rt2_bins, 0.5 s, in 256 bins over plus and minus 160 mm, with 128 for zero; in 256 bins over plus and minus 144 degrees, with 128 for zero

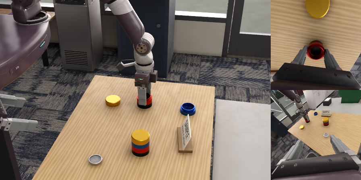R 241 -242 222, 58 65 -50, 69 -71 -12, 94. L 482 176 35, 1 -1 -100, 5 100 -1, 57. Base. Camera 729 -942 807, -21 81 -54, 97 24 -2

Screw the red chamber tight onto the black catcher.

0 128 128 128 128 128 128 0 128 128 128 128 128 73 128 128 128 128
